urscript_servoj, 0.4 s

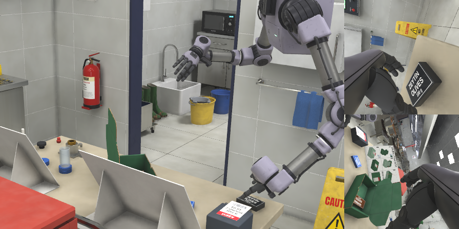R joints -11 43 110 -82 54 73, 418 -219 387, 61 27 -74, -6 95 30, 96, tips 15 -12 123, 26 105 124, 5 106 125, -16 106 122, -40 102 103. L joints -29 20 73 -103 72 -6, 149 198 54, 43 -44 -78, 72 70 0, 77, tips 15 -1 125, 25 -93 126, 5 -92 126, -15 -93 122, -37 -90 109. Torso joints 792. Base. Camera 505 1786 857, -3 -95 -30, -100 2 4
servoj([-0.1912, 0.7501, 1.9121, -1.4313, 0.9354, 1.2798]) # right
rq_move(0) # right
set_thumb([0.015, -0.012, 0.123]) # right
set_index([0.026, 0.105, 0.124]) # right
set_middle([0.005, 0.106, 0.125]) # right
set_ring([-0.016, 0.106, 0.122]) # right
set_little([-0.040, 0.102, 0.103]) # right
servoj([-0.5070, 0.3522, 1.2826, -1.7939, 1.2626, -0.1073]) # left
rq_move(52) # left
set_thumb([0.015, -0.001, 0.125]) # left
set_index([0.025, -0.093, 0.126]) # left
set_middle([0.005, -0.092, 0.126]) # left
set_ring([-0.015, -0.093, 0.122]) # left
set_little([-0.037, -0.090, 0.109]) # left
set_torso([0.792])
set_base([0.000, 0.000, 0.0000])

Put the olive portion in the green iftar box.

servoj([-0.1910, 0.7496, 1.9113, -1.4300, 0.9361, 1.2782]) # right
servoj([-0.4223, 0.3027, 1.1205, -1.8299, 1.2566, -0.1857]) # left
rq_move(62) # left
set_thumb([0.015, -0.003, 0.125]) # left
set_index([0.025, -0.090, 0.126]) # left
set_middle([0.005, -0.090, 0.125]) # left
set_ring([-0.015, -0.091, 0.122]) # left
set_little([-0.037, -0.091, 0.109]) # left
